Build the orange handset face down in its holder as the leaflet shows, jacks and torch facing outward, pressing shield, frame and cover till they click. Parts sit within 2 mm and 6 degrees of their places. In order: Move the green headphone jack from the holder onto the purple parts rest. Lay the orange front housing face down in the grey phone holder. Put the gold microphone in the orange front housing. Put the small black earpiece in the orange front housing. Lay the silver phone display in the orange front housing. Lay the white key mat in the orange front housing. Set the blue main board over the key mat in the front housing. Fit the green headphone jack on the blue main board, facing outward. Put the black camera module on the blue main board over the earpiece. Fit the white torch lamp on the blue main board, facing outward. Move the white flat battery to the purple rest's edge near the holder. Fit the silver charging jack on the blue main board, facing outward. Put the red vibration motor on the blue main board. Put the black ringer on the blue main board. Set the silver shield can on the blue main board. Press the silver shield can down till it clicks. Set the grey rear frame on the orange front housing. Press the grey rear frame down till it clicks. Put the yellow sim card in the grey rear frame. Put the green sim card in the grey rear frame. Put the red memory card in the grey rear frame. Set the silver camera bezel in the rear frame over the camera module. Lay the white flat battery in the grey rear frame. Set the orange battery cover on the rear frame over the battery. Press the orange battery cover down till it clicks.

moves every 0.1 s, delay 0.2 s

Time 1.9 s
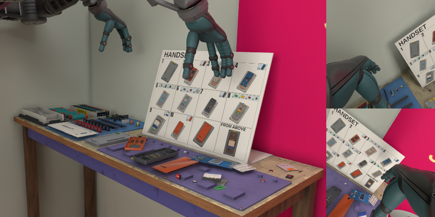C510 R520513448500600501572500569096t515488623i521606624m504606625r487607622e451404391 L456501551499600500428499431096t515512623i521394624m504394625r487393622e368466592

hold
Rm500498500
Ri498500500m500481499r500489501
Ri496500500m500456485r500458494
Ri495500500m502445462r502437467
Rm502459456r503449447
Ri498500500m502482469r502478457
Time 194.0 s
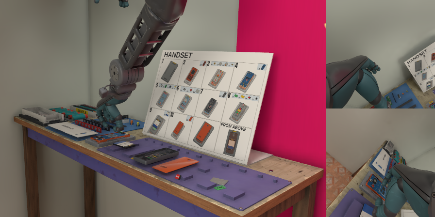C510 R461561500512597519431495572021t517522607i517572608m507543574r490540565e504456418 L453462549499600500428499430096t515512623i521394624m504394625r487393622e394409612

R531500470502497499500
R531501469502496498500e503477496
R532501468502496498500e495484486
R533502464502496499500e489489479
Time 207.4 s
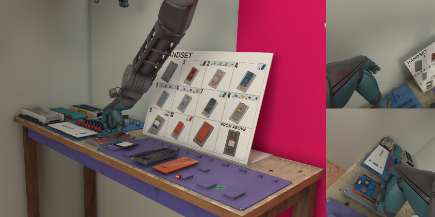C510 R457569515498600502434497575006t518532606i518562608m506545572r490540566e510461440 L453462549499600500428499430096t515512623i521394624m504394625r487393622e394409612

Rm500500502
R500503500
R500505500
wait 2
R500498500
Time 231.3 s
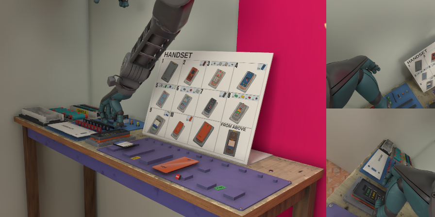C510 R456561514499600501432499574024t516520607i517574608m506543574r490541566e507462431 L453462549499600500428499430096t515512623i521394624m504394625r487393622e394409612

R515492461498526501500
R516496459498529501500t499498502
R516500460497529500500t499499501
R515502461497528500500t500499501
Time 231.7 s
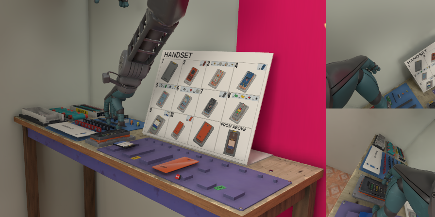C510 R460558505498600499452500588040t515509616i515585618m506543574r490541566e503458417 L453462548499600500428499430096t515512623i521394624m504394625r487393622e394409612

R515503462497527500500
R515504462497528500500
R515505461497528499500
R516508459497530499500
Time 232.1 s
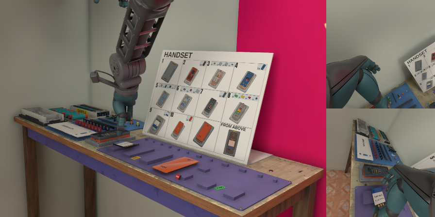C510 R467558489497600496491503600041t515508617i515585618m506543574r490541566e495450402 L453462549499600500428499430096t515512623i521394624m504394625r487393622e394409612

R517510457497532499500
R515513462498528499500
R512514471498522499500
R507510484499513499500
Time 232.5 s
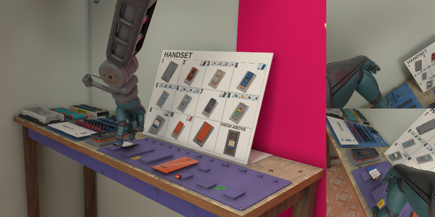C510 R474561472495600494533508594041t515508617i515585618m506543574r490541566e492443396 L453462549499600500428499430096t515512623i521394624m504394625r487393622e394409612

R502504494
hold
hold
R497506501499500500500
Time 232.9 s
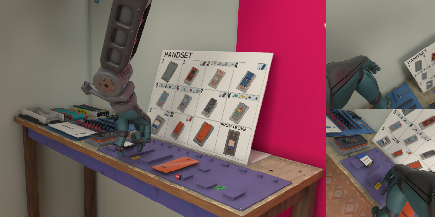C510 R477565464495600494552508585041t515508617i515585618m506543574r490541566e490443395 L453462549499600500428499430096t515512623i521394624m504394625r487393622e394409612

R495512502e496513501
R496512503
R499508501
R497504496
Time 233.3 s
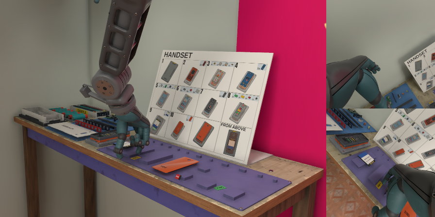C510 R476568464495600493552509585041t515508617i515585618m506543574r490541566e489446395 L453462549499600500428499430096t515512623i521394624m504394625r487393622e394409612

R493502492
R491502489
R490502489i501499501
R490502489
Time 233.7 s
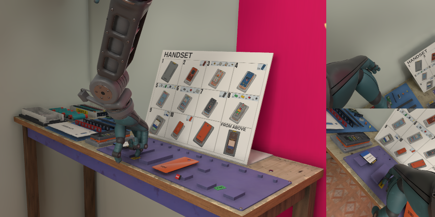C510 R475569464495600494552508585042t515508617i514586617m506543574r490541566e488448395 L453462549499600500428499430096t515512623i521394624m504394625r487393622e394409612

R491502490i501498501
R494500493
R499496498
R503491500i500497500
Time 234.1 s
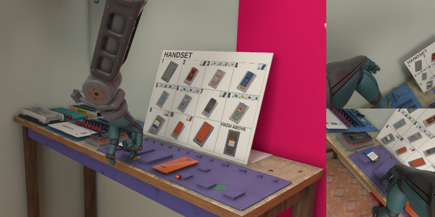C510 R472569460495600494552508585043t515508617i515588618m506543574r490541566e488446394 L453462549499600500428499430096t515512623i521394624m504394625r487393622e394409612

R507487500i500500499
R506491499
Ri500501500
hold
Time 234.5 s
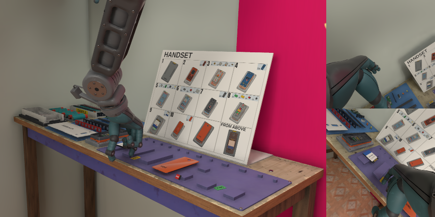C510 R473566460495600493552509585041t515508617i515584618m506543574r490541566e490443395 L453462549499600500428499430096t515512623i521394624m504394625r487393622e394409612

hold
R504500508500506500500
R507500517500512500500
R508503522500516500500
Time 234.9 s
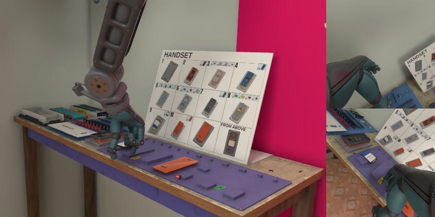C510 R474565459495600493552509585041t515508617i515585618m506543574r490541566e491442395 L453462549499600500428499430096t515512623i521394624m504394625r487393622e394409612

R507507520500515500500
R504509512500509500500
R501508505
R501506500500501500500
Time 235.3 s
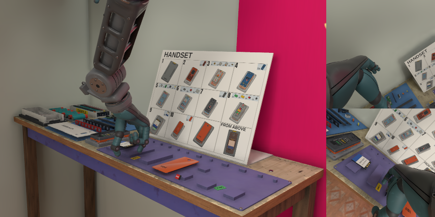C510 R477567467493600494568509573041t515508617i515585618m506543574r490541566e488449395 L453462549499600500428499430096t515512623i521394624m504394625r487393622e394409612

R500505500
hold
hold
hold
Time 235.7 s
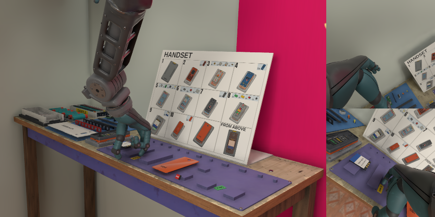C510 R477569468493600495570509571041t515508617i515585618m506543574r490541566e486453395 L453462549499600500428499430096t515512623i521394624m504394625r487393622e394409612

R498501497
R495501495
R493501493
R492501492
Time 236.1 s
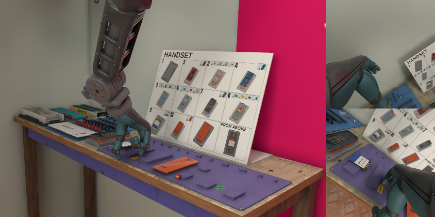C510 R477569468493600495570508571042t515508617i515586618m506543574r490541566e486453395 L453462549499600500428499430096t515512623i521394624m504394625r487393622e394409612

R492501491
R492501492i500498500
R492501492
R492501492i500497500
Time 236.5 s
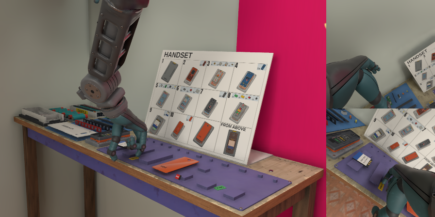C510 R474569465493600495570508571042t515508617i515587618m506543574r490541566e486452394 L453462549499600500428499430096t515512623i521394624m504394625r487393622e394409612

hold
hold
R500500500
R502499502
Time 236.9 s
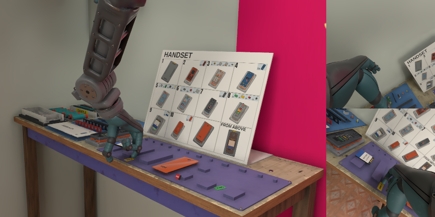C510 R472569463493600495570509571041t515508617i515586618m506543574r490541566e485451394 L453462549499600500428499430096t515512623i521394624m504394625r487393622e394409612

R504496503i500498500
R506494503
R506492500i500501500
R505492498
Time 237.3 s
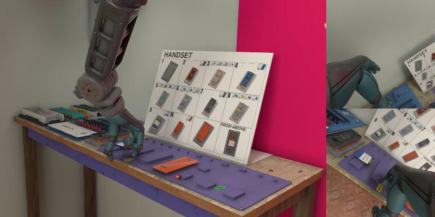C510 R473568464493600494570509571040t515508617i515584618m506543574r490541566e486451394 L453462549499600500428499430096t515512623i521394624m504394625r487393622e394409612

R503494498
hold
hold
hold
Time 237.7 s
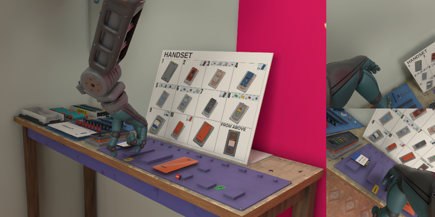C510 R475565464493600494570509571041t515508617i515585618m506543574r490541566e488447394 L453462549499600500428499430096t515512623i521394624m504394625r487393622e394409612

R501499501503491497500t500503497i500496493
R501497501507482494500t502512490i502489490
R500498501508476492500t502512490i502489491
R500499502508473490500t501510493i501490496
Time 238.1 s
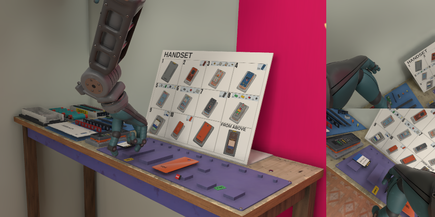C510 R475565464496600497564505577037t515510615i515581614m506543574r490541566e488447394 L453462549499600500428499430096t515512623i521394624m504394625r487393622e394409612

R500500503508472489500t501506497i501489499
R500501502507472488500t501509499i501490500
R500501502506472487500t501508500i501495500
R500501503505472486500i500497500
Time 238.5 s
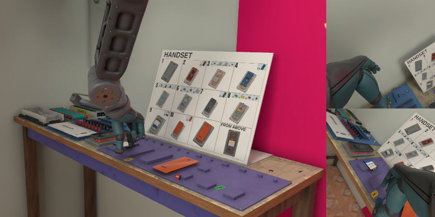C510 R476565465510599510530488594017t517523606i517567608m506543574r490541566e489444394 L453462549499600500428499430096t515512623i521394624m504394625r487393622e394409612

R501502502504473485500t499496500i500498499r500500499
R501502502503473484500t500498499i501495498m500500498r500500498
R500502503502473483500t500501500i500499500m500501500r500499500
R500503504502474482500m500500501
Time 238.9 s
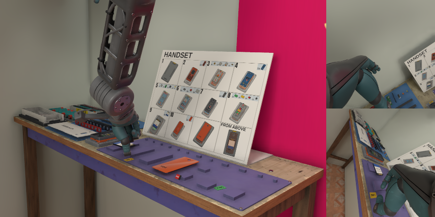C510 R476565467524594523488479597011t517527606i518563607m506543574r490541566e489445394 L453462549499600500428499430096t515512623i521394624m504394625r487393622e394409612

R501504503501475481500t500504500m500500501r500500501
R500504503499476481500t500502499i500498499
R501504502498481484500t500502500i500500501
R501504502499486488500i500501500
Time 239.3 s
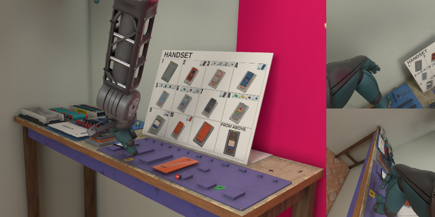C510 R477566469537585536449486585007t517530606i518562608m506543574r490540566e489446395 L453462549499600500428499430096t515512623i521394624m504394625r487393622e394409612

R500503501499492493500i500501500
hold
hold
hold
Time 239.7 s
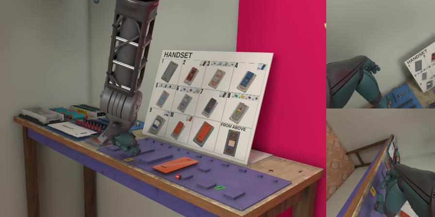C510 R477567469543580542434497575006t517532606i518562608m506543574r490540566e488448395 L453462549499600500428499430096t515512623i521394624m504394625r487393622e394409612

R500507500
R500514500
R500513500
R500508500
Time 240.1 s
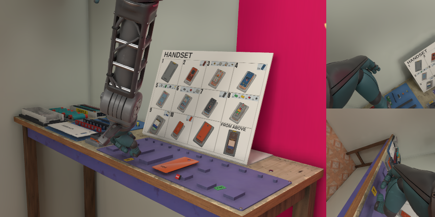C510 R477569469543580542434497575006t517532606i518562608m506543574r490540566e488448395 L453462549499600500428499430096t515512623i521394624m504394625r487393622e394409612

R500504500
hold
hold
Rt501505501i501496501
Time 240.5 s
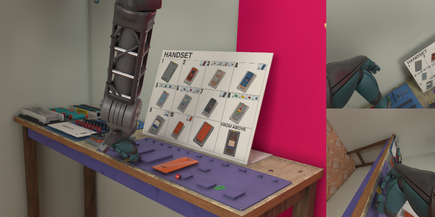C510 R477572470543580542434497575006t517532606i518562607m506543574r490540566e487452395 L453462549499600500428499430096t515512623i521394624m504394625r487393622e394409612

hold
Rt501504500i500496500
R500502499500500500500i500495500
Rt501498499i500499499
Rt501501498i500497498m500500498r500500498
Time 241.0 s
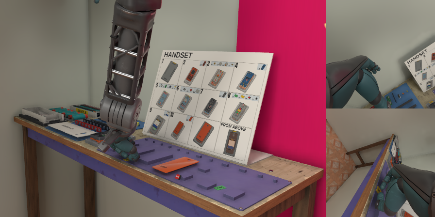C510 R477572470543580542434496575001t517536607i518560608m506543574r490540566e487452395 L453462549499600500428499430096t515512623i521394624m504394625r487393622e394409612

R501502498t501503498i501496498m500500497r500500497
Rt501503499m500500497r500500497
Rm500500497r500500497
Rm500500497r500500497
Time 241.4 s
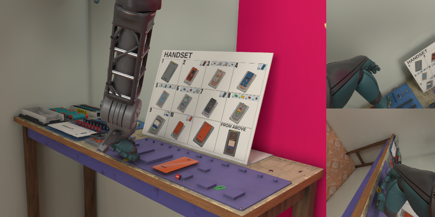C510 R477572470543580542434496575001t517535606i518559607m506543572r490540564e487452395 L453462549499600500428499430096t515512623i521394624m504394625r487393622e394409612

Rm500500497r500500497
Rm500500497r500500497
R501500498
R501498498m500500497r500501497
R500493499
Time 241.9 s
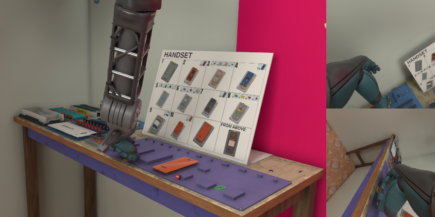C510 R477572470543580542434496575001t517535606i518559607m506543568r490540560e487452395 L453462549499600500428499430096t515512623i521394624m504394625r487393622e394409612

R500487500t500502499m500501498
R500487500t500501499i500498499m500501500r500501500
Rm500500502r500500502
R500498501t500502499
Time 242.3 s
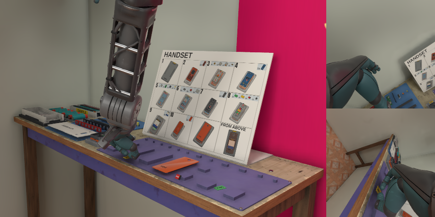C510 R477569470543580542434496575002t518534606i519559608m506544565r490541557e488449395 L453462549499600500428499430096t515512623i521394624m504394625r487393622e394409612

Rm500500502r500500502
hold
hold
R496494509499508503500
